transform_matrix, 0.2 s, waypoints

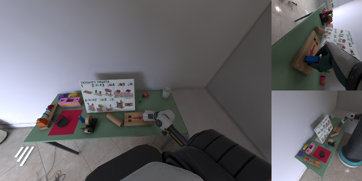R 354 -269 73, 49 -19 -85, 39 92 2, 12, tips 15 26 124, 16 62 126, 6 45 62, -10 43 56, -22 42 51. Base. Head -25 46. Camera 62 -38 769, 63 -29 -72, -42 -91 0
matrix: -0.779 0.393 0.489 0.354 0.344 0.919 -0.191 -0.269 -0.524 0.020 -0.851 0.073; gripper: 0.012; thumb: 0.015 0.026 0.124; index: 0.016 0.062 0.126; middle: 0.006 0.045 0.062; ring: -0.010 0.043 0.056; little: -0.022 0.042 0.051
base: 0.000 0.000 0.000
head: -0.435 0.803

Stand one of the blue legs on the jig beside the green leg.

matrix: -0.775 0.390 0.497 0.354 0.341 0.921 -0.190 -0.269 -0.531 0.022 -0.847 0.072; gripper: 0.038; thumb: 0.015 0.011 0.124; index: 0.015 0.083 0.125; middle: 0.006 0.044 0.069; ring: -0.010 0.041 0.061; little: -0.022 0.040 0.055
head: -0.423 0.807
